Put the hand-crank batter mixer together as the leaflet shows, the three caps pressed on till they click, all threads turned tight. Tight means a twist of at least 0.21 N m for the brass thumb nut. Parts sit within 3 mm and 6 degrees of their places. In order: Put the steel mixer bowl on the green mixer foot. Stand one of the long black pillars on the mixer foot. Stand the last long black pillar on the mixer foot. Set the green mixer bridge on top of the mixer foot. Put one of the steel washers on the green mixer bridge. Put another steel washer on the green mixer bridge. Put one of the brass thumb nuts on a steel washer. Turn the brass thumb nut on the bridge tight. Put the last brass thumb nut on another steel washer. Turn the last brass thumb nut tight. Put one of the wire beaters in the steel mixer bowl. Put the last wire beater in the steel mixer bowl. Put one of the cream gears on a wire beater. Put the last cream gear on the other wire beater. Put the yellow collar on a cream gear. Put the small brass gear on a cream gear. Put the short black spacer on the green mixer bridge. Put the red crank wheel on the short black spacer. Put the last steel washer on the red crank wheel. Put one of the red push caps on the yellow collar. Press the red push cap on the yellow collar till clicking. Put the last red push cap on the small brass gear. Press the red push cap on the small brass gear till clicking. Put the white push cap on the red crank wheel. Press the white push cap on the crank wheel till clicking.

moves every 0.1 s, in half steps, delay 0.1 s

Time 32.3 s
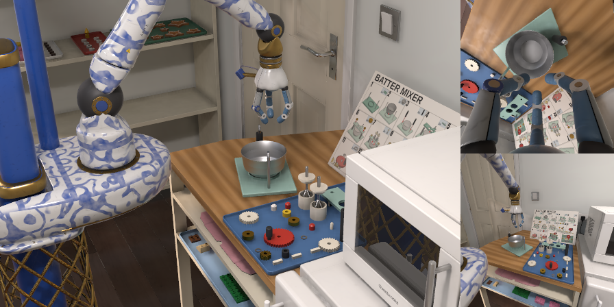C527 R519692679500600501582500557030t500477646i520512646m480511647e456586652

R546508394
R544512394
R544512394498500500500
R544512394
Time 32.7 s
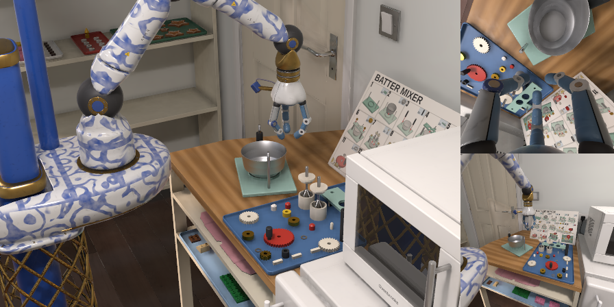C527 R529693657500600501582500557030t500477646i520512646m480511647e460588644

R546510394
R546510394
R544510394498500500500
R544512396
